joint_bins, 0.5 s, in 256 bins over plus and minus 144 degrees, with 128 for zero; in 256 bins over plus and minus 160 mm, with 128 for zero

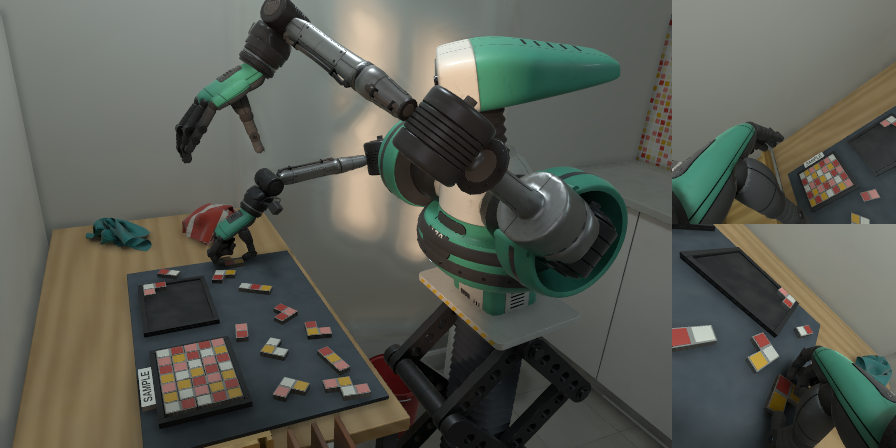R joints -43 67 40 117 65 -51 11, 413 -446 14, -1 -1 -100, 100 4 -1, 28, tips 16 16 107, 17 75 108, 6 43 74, -10 40 66, -22 39 60. L joints 131 5 -83 73 -94 96 -113, 489 -87 407, 0 0 -100, -100 0 0, 96, tips 15 12 123, 21 -106 124, 4 -106 125, -13 -107 122, -28 -104 102. Torso joints 257. Base. Camera 652 770 648, -36 -85 -39, -92 38 2

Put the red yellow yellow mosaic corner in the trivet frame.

128 128 129 128 128 127 128 33 128 134 126 128 125 126 128 128 126 128 128 126 129 128 126 128 128 128 128 128 128 128 255 128 128 128 128 128 128 128 128 128 128 128 128 128 128 128 128 128 128 128
